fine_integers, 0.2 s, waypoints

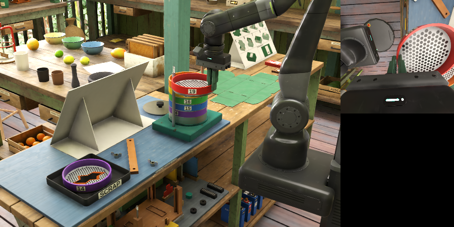R 336 5 274, 0 1 -100, 100 -7 0, 4. Camera -261 1218 796, 49 -77 -42, -84 -54 0
33613,541,27390,-22923,-21431,-57,447

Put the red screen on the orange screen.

35817,-8768,30185,-22976,-21413,-36,46
